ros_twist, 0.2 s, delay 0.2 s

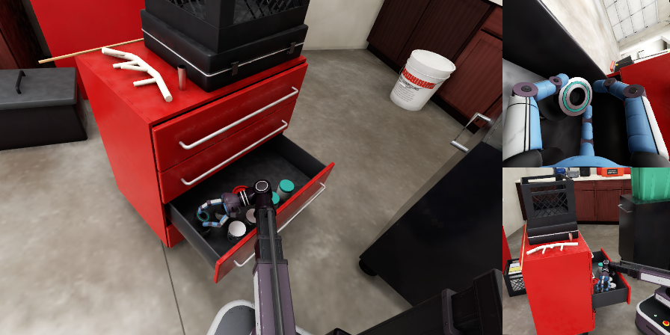R 484 -369 464, 70 64 -32, 70 -53 48, 49, tips 0 -39 146, 17 10 142, -33 21 147. Camera 212 128 1371, 17 -66 -73, -90 -40 15

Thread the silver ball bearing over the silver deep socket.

twist: {linear: {x: 0.000, y: 0.000, z: 0.009}, angular: {x: 0.00, y: 0.00, z: 0.00}}
gripper: {position: 0.037}
thumb: {thumb_x: 0.000, thumb_y: -0.005, thumb_z: 0.003}
index: {index_x: 0.007, index_y: 0.004, index_z: 0.002}
middle: {middle_x: -0.008, middle_y: 0.005, middle_z: 0.003}
